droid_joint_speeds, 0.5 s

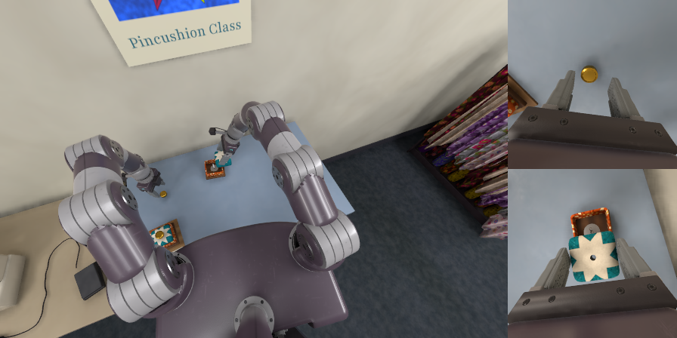R joints -11 68 9 64 46 42 67, 561 20 121, 1 48 -87, 100 -2 0, 75. L joints 19 54 33 67 1 25 -131, 480 335 57, 1 0 -100, 93 -36 1, 54. Torso joints 841. Base. Camera 10 -15 881, 50 -11 -86, -22 -98 0

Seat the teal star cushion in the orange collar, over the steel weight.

[-0.18, 0.20, -0.08, -0.22, -0.03, 0.01, 0.20, 0.31, 0.00, 0.00, 0.00, 0.00, 0.00, 0.00, 0.01, 0.43, 0.000, 0.000, 0.000, 0.000]
